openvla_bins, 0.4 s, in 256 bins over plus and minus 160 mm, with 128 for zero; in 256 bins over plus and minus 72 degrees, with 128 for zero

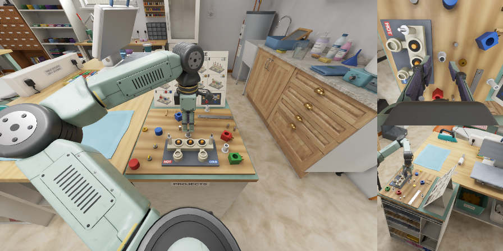R -2 -8 513, 0 73 68, 0 -68 73, 40. Base. Head 0 43. Camera 435, 0 -73 -68

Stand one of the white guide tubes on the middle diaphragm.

127 134 138 128 128 128 86 128 128 128 128 128
